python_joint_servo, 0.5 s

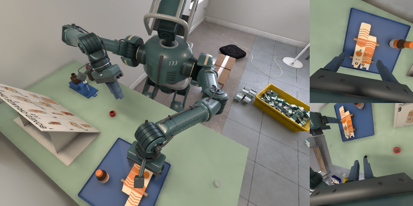R joints 125 41 -91 100 -55 77 -114, 431 -74 224, 16 47 -87, -1 -88 -48, 14. L joints 108 13 -96 47 100 -93 31, 627 126 123, 16 -2 -99, -6 -100 1, 93. Torso joints 247. Base. Camera 742 188 672, -59 -20 -78, -37 93 5
right.servo_j([2.177, 0.719, -1.592, 1.746, -0.968, 1.339, -1.994])
right.gripper.move(0.014)
left.servo_j([1.893, 0.231, -1.676, 0.826, 1.749, -1.619, 0.536])
left.gripper.move(0.093)
torso.move(0.247)
base.move(0.000, 0.000, 0.000)

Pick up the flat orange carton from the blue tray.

right.servo_j([2.144, 0.844, -1.536, 1.832, -0.952, 1.224, -1.994])
left.servo_j([1.801, 0.171, -1.725, 0.726, 1.736, -1.512, 0.489])
